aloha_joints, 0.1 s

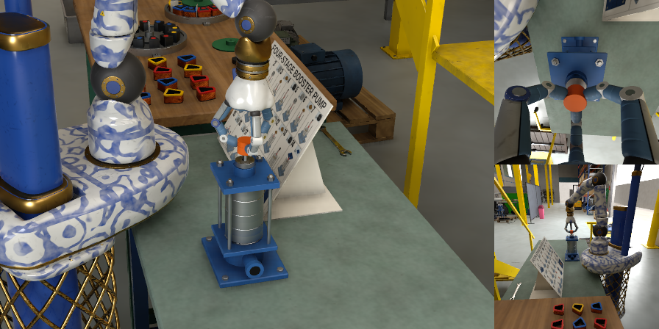R joints 48 0 -27 126 -3 56 -14, 128 -302 257, -5 2 -100, 50 -86 -4, 25, tips 0 -22 131, 17 10 131, -18 10 132. Torso joints 570. Base. Camera -862 -1269 958, 63 62 -47, 70 -71 2
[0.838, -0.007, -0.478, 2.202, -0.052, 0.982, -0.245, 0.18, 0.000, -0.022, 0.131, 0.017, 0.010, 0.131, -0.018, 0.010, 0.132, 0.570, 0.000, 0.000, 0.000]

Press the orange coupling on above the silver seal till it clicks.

[0.839, 0.008, -0.480, 2.214, -0.045, 0.956, -0.252, 0.08, 0.000, -0.002, 0.116, -0.005, -0.006, 0.112, 0.006, -0.006, 0.109, 0.570, 0.000, 0.000, 0.000]
